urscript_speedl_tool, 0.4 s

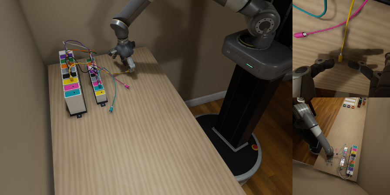R -115 777 1048, 6 100 4, -51 0 86, 36, tips 0 -31 158, 30 125 157, 0 29 160, -30 125 157. Base. Camera 813, 0 70 71, 100 0 0

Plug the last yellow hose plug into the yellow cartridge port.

speedl(in_tool([0.009, -0.001, 0.066, -0.01, 0.01, -0.05]), a=5)
rq_move(215)
set_thumb([0.000, 0.012, 0.000])
set_index([0.000, 0.000, 0.000])
set_middle([0.000, -0.018, 0.000])
set_ring([0.000, 0.000, 0.000])
set_base([0.000, 0.000, 0.000])
